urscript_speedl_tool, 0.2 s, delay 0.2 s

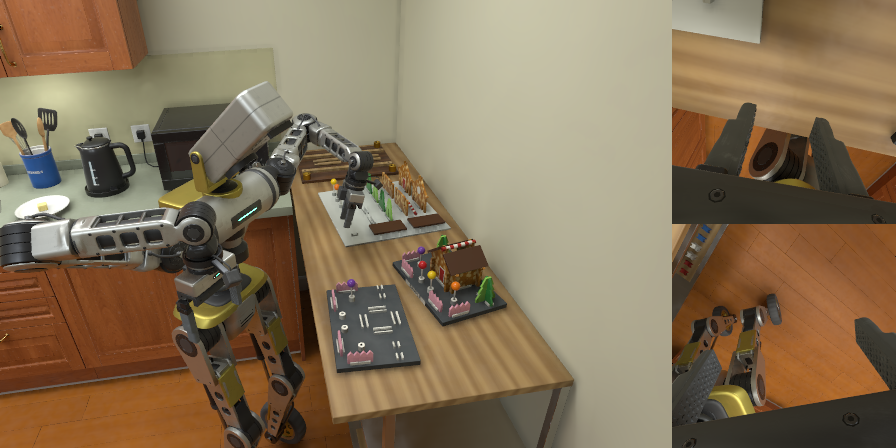R -251 612 699, 0 100 0, -49 0 -87, 110. L 6 779 1342, -25 97 -4, 18 1 -98, 45. Base. Camera 914, -2 51 86, 100 3 0

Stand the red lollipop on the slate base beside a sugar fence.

speedl(in_tool([0.000, 0.000, 0.000, 0.00, 0.00, 0.00]), a=5) # right
rq_move(0) # right
speedl(in_tool([0.037, -0.232, 0.006, -0.02, -0.01, -0.06]), a=5) # left
rq_move(150) # left
set_base([0.000, 0.000, 0.00])
